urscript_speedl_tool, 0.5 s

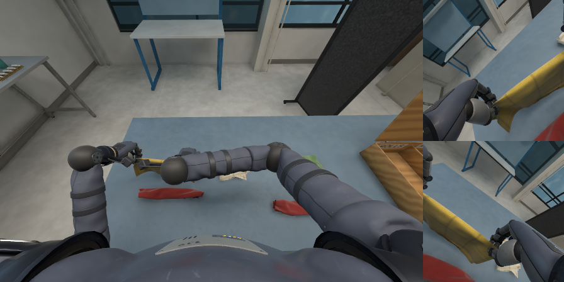R -98 534 256, 0 100 0, 10 0 100, 0, tips 16 44 122, 22 58 125, 4 58 125, -13 53 122, -28 55 109. L -322 545 291, -1 100 0, -15 -1 -99, 0, tips 16 -44 122, 20 -58 125, 4 -57 124, -12 -54 122, -28 -55 109. Base. Head 0 54. Camera 715, 0 81 58, 100 0 0

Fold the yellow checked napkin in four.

speedl(in_tool([0.000, 0.000, 0.000, 0.00, 0.00, 0.00]), a=5) # right
rq_move(255) # right
set_thumb([0.000, 0.000, 0.000]) # right
set_index([0.000, 0.000, 0.000]) # right
set_middle([0.000, 0.000, 0.000]) # right
set_ring([0.000, 0.000, 0.000]) # right
set_little([0.000, 0.000, 0.000]) # right
speedl(in_tool([0.000, 0.000, 0.000, 0.00, 0.00, 0.00]), a=5) # left
rq_move(255) # left
set_thumb([0.000, 0.000, 0.000]) # left
set_index([0.000, 0.000, 0.000]) # left
set_middle([0.000, 0.000, 0.000]) # left
set_ring([0.000, 0.000, 0.000]) # left
set_little([0.000, 0.000, 0.000]) # left
set_base([0.000, 0.000, 0.000])
set_head([0.00, 0.00])
